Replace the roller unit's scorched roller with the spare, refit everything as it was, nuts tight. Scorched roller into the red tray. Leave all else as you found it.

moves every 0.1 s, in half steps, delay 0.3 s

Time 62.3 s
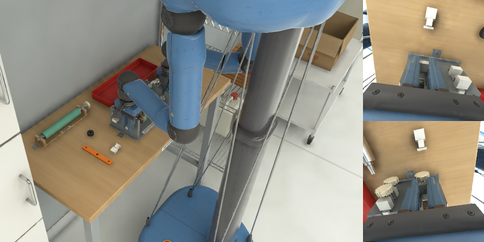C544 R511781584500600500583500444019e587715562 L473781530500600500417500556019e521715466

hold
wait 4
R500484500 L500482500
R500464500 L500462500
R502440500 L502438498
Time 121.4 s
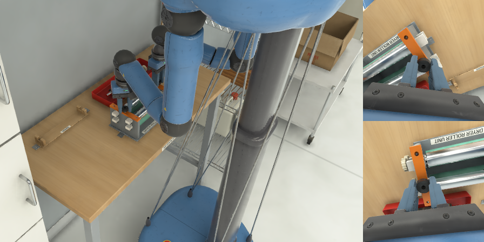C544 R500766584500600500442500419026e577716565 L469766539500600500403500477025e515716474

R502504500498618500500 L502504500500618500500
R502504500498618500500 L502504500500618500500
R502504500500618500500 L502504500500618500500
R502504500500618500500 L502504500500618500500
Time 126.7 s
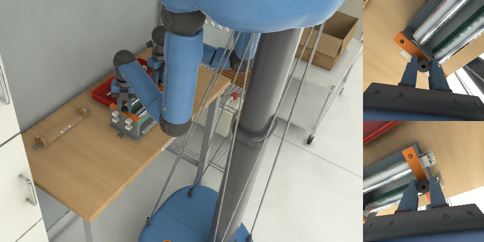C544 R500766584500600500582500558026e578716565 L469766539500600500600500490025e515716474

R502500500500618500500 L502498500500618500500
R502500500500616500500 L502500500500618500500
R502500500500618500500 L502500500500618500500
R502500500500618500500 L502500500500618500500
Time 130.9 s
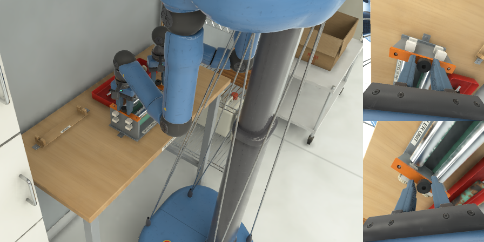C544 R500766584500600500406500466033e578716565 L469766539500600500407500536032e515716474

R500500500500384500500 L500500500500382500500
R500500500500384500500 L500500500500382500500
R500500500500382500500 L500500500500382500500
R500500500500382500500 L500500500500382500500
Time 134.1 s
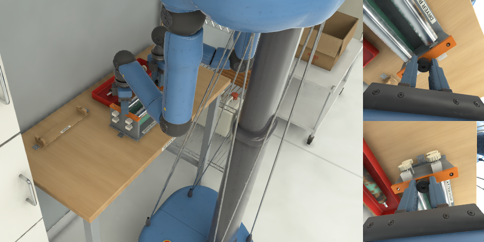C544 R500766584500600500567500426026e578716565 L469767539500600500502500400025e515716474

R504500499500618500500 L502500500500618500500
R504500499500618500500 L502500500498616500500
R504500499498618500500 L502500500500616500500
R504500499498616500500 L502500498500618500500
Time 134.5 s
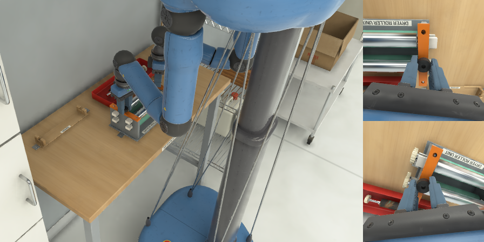C544 R500766584500600500483500401026e577716565 L469767539500600500423500437025e515716474

R502500500498616500500 L502500498500618500500
R502500498498618500500 L502500498500618500500
R502500498500618500500 L502500498500618500500
R502500498500618500500 L502500500500618500500
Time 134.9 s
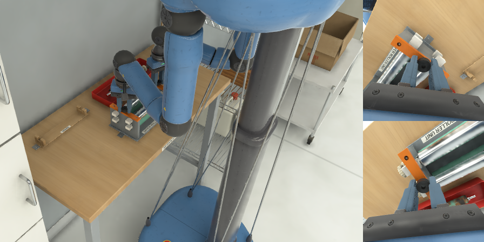C544 R500767585500600500418500442026e578716565 L469767539500600500400500509025e515716474

R502500498500618500500 L502500500500618500500
R502500498500618500500 L500500500500618500500
R502500498498618500500 L500500500500618500500
R502500498498616500500 L500500500500616500500
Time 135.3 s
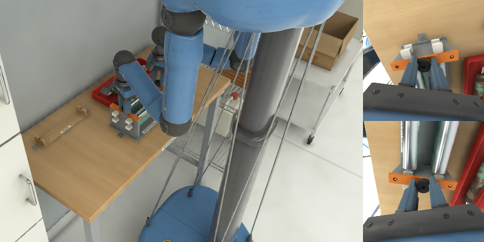C544 R500767585500600500408500538026e578716565 L469767539500600500455500589025e515716474

R502500498500608500510 L500500500500608500510
R502500500500568498507 L500500500500568500507
R500500500498524500500 L500500500500524500500
hold
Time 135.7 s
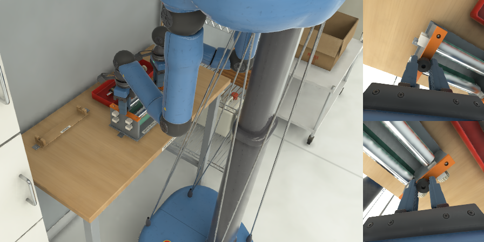C544 R500767584500600500472500596026e578716565 L469767539500600500542500591025e515716474

R500498500500500500500
hold
hold
hold
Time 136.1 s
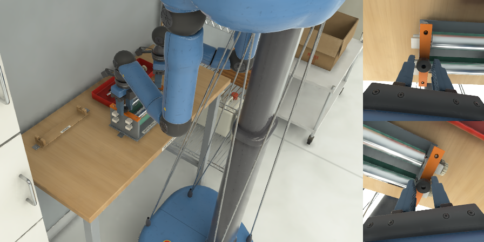C544 R500767584499600500502500600033e578716565 L469767539500600500567500574035e515716474

hold
hold
R500500500500450500500 L502498500500450500500
R500500500500400500500 L502500500500400500500
R502500500500384500500 L500500500500384500500
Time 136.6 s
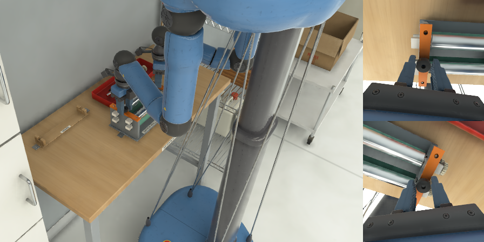C544 R500767584500600500502500600033e578716565 L469767539500600500567500574032e515716474

R502500500500382500500 L500500500500384500500
R500500500500382500500 L500500500500384500500
R500500500500382500500 L500500500500382500500
R500500500500382500500 L500500500500382500500
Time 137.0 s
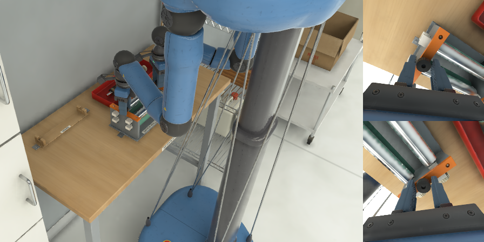C544 R500767584500600500446500584033e578716565 L469767539500600500514500599032e515716474

R500500500500384500500 L500498500500382500500
R500498500500384500500 L500498500500382500500
R500498500500382500500 L500500500500382500500
R500500500500382500500 L500500500500382500500
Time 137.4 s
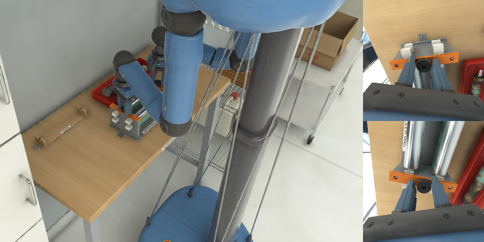C544 R500767584500600500400500510033e578716565 L469767539500600500431500573032e515716474

R500500500500382500500 L502500500500384500500
R500500500500382500500 L502500500500384500500
R500500500500384500500 L500500500500382500500
R500500500500384500500 L500500500500382500500
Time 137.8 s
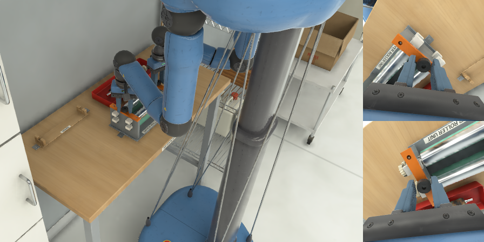C544 R500767584500600500430500428033e578716565 L469767539500600500400500491032e515716474

R500498500500382500500 L500500500500382500500
R500498500500382500500 L500500500500382500500
R500500500500382500500 L500498500500382500500
R500500500500382500500 L500498500502382500500
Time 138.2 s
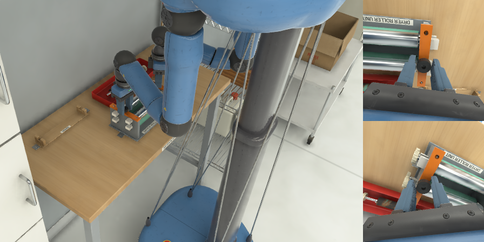C544 R500767584500600500512500401033e578716565 L469767539500600500444500417032e515716474

R500500500500382500500 L500500500502384500500
R500500500500382500500 L500500498500384500500
R500500498500384502500 L500500500500382500500
R500500500500384502500 L500500500500382500500
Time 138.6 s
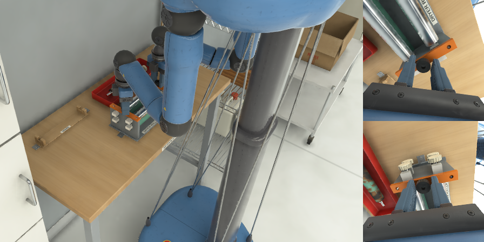C544 R500767584500600500585500448033e577716565 L469767539500600500530500405032e515716474

R502500500500382500500 L500500500500384500500
R502498500500382500500 L500498500500382500500
R500498500500390500483 L500498500500390500483
R500500500500432500500 L500500500500432500500
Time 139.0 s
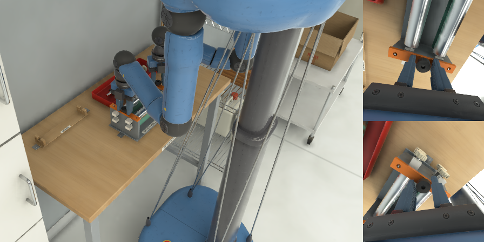C544 R500767584500600500594500533033e578716565 L469767539500600500593500464032e515716474

hold
L500500500500496500500
R500500500500500500500
hold
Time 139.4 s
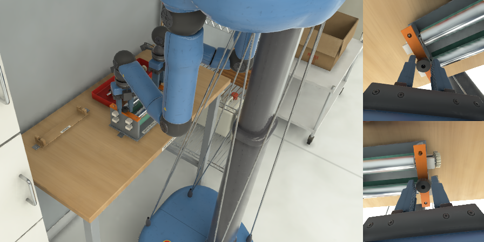C544 R500767584500600500547500588033e578716565 L469767539500600500593500536032e515716474

R500500500500508500500 L502498500500510500500
R500500500500550500500 L502498500500550500500
R500500500500594500500 L502498500500594500500
R500500500500614500500 L502498500500614500500
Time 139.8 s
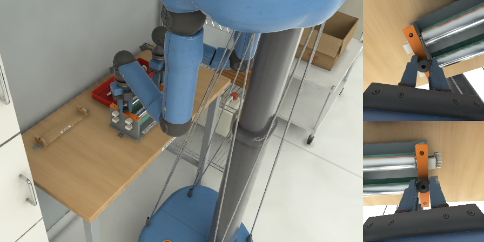C544 R500767584500600500546500589025e578716565 L469767539500600500593500538025e515716474

R500500500500616500500 L502498500500618500500
R500500502500616500500 L502498500500618500500
R502500502500618500500 L502498500500618500500
R502500502500618500500 L502498500500620500500
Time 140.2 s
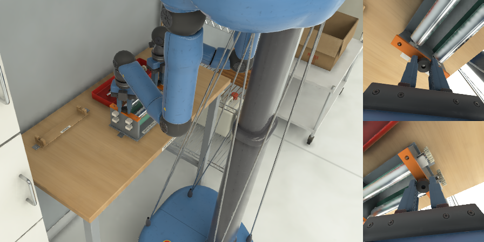C544 R500767584500600500588500548025e578716565 L469767539500600500598500480025e515716474

R502500502500618498500 L502498500500620500500
R502500502500618498500 L502498500500618500500
R502500502500618500500 L502498500500618500500
R502500502500618500500 L502500500500616500500
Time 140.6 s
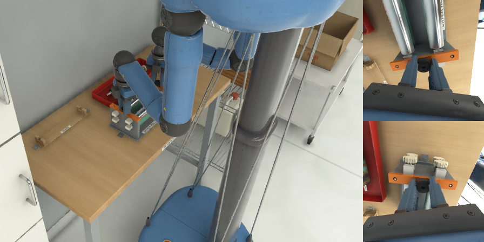C544 R500767584499600500592500462025e578716565 L469767539500600500545500410025e515716474

R504500499500618498500 L502500500500616500500
R504500499500618498500 L502500500500618500500
R504500499498618498500 L502500500500618500500
R504500499498618500500 L502500500500618500500
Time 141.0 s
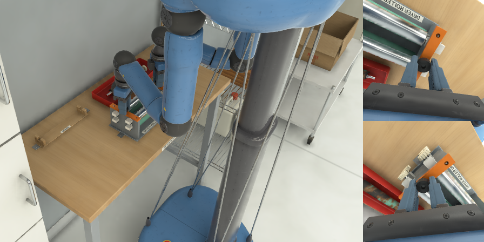C544 R500767584499600500528500404025e578716565 L469767539500600500458500409025e515716474

R504500499500618500500 L502500500500618500500
R504500499500616500500 L502500500500618500500
R503500497498618500500 L502500500500618500500
R503500497498618500500 L502500498500618500500
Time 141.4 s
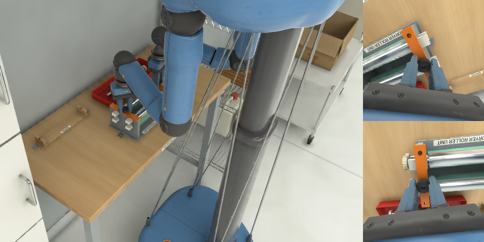C544 R500767585500600500442500419025e578716565 L469767539500600500403500476025e515716474

R502500498498616500500 L502500500500616500500
R502500498498618500500 L502500500500616500500
R502500498500618500500 L502500500500618500500
R502500498500618500500 L502500500500618500500
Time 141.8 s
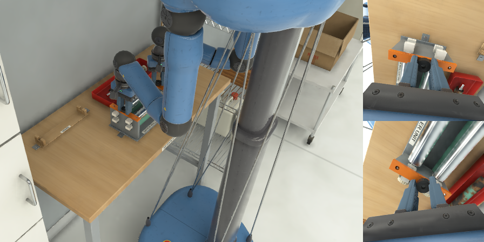C544 R500767585500600500400500494025e578716565 L469767539500600500421500561025e515716474

R502500498498618500500 L500500500500618500500
R502500498498618500500 L500500500500618500500
R500500498500610500510 L500500500500610500510
R500500498500568498508 L500500500500568500507
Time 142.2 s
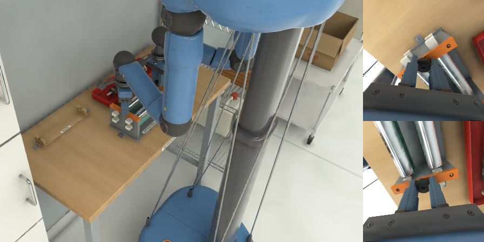C544 R500767585500600500433500575025e578716565 L469767539500600500498500600025e515716474

L500500500500524500500
R500500500
L500498500
hold
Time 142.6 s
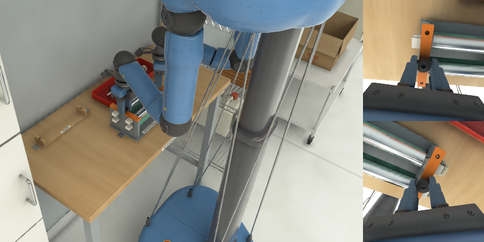C544 R500767584500600500501500600026e578716565 L469767539500600500566500575034e515716474

hold
hold
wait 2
R500498500500452502500 L500500500500450500500
R500500500500402502500 L500500500500400500500
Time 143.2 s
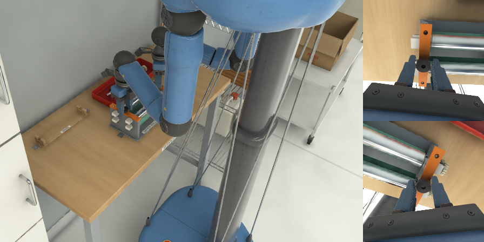C544 R500767584500600500502500600033e577716565 L469767539500600500567500574032e515716474

R502500500500384500500 L502500500500384500500
R502500500500382500500 L502500500500382500500
R500500500500382500500 L500500500500382500500
R500500500500382500500 L500498500500382500500
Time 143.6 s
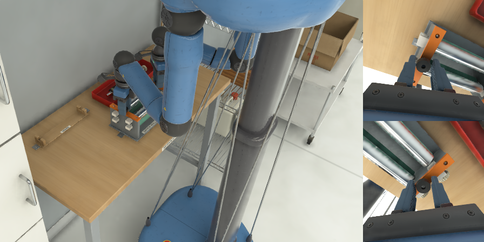C544 R500767584499600500456500590033e578716565 L469767539500600500525500597032e515716474

R500500500500382500500 L500498500500382500500
R500498500500382500500 L500500498500384500500
R500498500500382500500 L500500498500384500500
R500500500500384500500 L500500500500382500500
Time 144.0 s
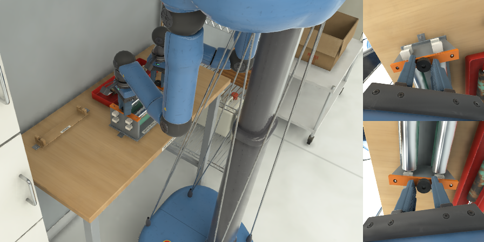C544 R500767584500600500402500521033e578716565 L469767539500600500440500580032e515716474

R500500500500384500500 L500500500500382500500
R500500500500382500500 L500500500500382500500
R500500500500382500500 L500500500500382500500
R500500500500382500500 L502500500500382498500
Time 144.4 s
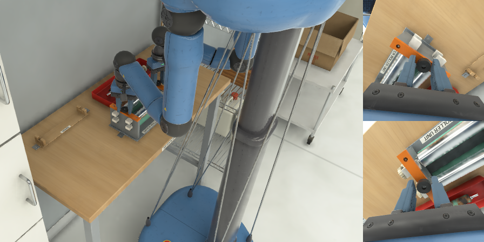C544 R500767584500600500422500437033e578716565 L469767539500600500400500503032e515716474

R500498498500382502500 L502498500500384500500
R500498498500382502500 L500498500500384500500
R502500500500382500500 L500500500500382500500
R500500502502382500500 L500500500500382500500
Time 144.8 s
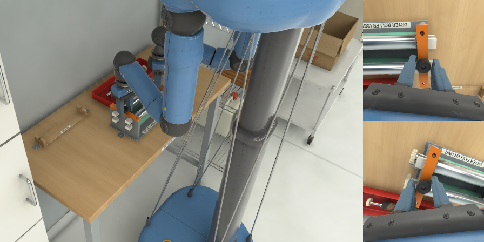C544 R500767584500600500501500400033e577716565 L469767539500600500435500424032e515716474

R500500500500384500500 L500500500500382500500
R500500500500384500500 L500500500502382500500
R500500500500382502500 L500500500500382502500
R500500500500382502500 L500498500500384500500
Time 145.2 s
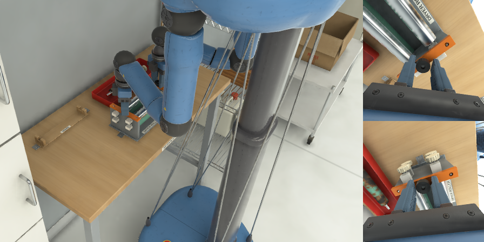C544 R500767584500600500571500430033e578716565 L469767539500600499508499400032e515716474

R500498500500382500500 L500498500500384500500
R500498500500382500500 L500500500500382500500
R500500500500382500500 L500500500500382500500
R500500500500392500483 L500500500500390500483
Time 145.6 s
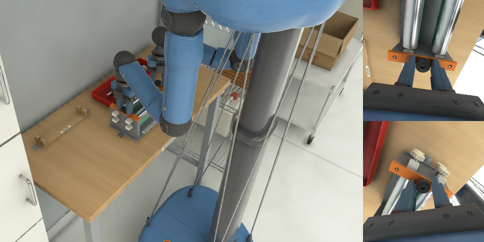C544 R500767584500600500599500512033e578716565 L469767539500600500583500444032e515716474

R500500500500432502500 L500500500500432500500
L500500500500476502500
hold
hold
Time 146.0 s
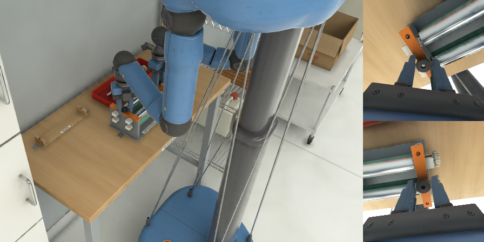C544 R500767584500600500555500584033e577716565 L469767539500600500596500528032e515716474

hold
R502500500500508498500 L502498500500510500500
R502500500500550498500 L502498500500550500500
R502500500500594500500 L502498500500594500500
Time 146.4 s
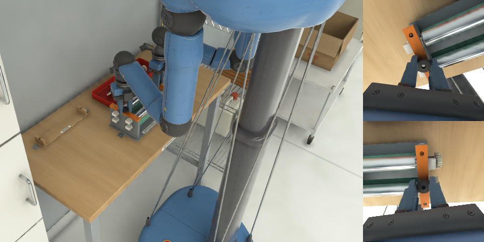C544 R500767584499600500546500589025e578716565 L469767539500600500593500538025e515716474

R502500500500612500500 L502498500500614500500
R502500500500616500500 L502498500500618500500
R502500500500618500500 L502498500500618500500
R502500500500618498500 L502498500500618500500
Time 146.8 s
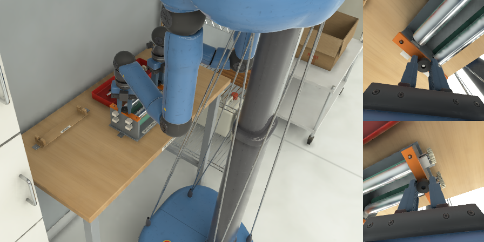C544 R500767584500600500582500558025e578716565 L469767539500600500600500490025e515716474

R502500500500618498500 L502498500500618500500
R502500500500618500500 L502498500500616500500
R502500500500618500500 L502498500500616500500
R502500500500618498500 L502498500500618500500
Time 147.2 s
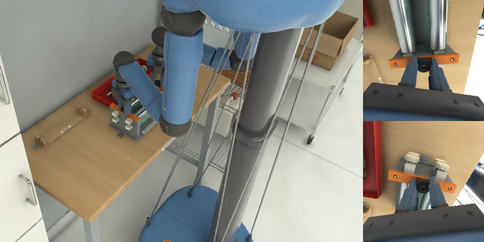C544 R500767584500600500596500472025e578716565 L469767539500600500554500416025e515716474

R502500500500618498500 L502498500500618500500
R502500500498618500500 L502498500500618500500
R502500500498618500500 L502500500500618500500
R502500500500618500500 L502500500500618500500
